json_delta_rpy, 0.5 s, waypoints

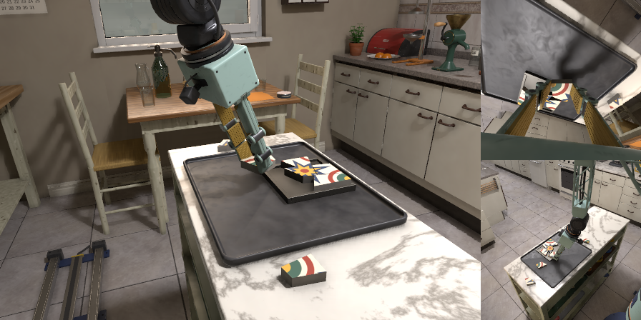R 656 105 79, 36 15 -92, -33 94 3, 55. Camera 435 -531 365, 27 88 -40, 95 -31 -4

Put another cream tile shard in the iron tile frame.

{"arm": {"position": {"x": 45.4, "y": -67.9, "z": -4.6}, "rotation": {"roll": -1.5, "pitch": -0.5, "yaw": -28.4}, "grip": 0.28}}
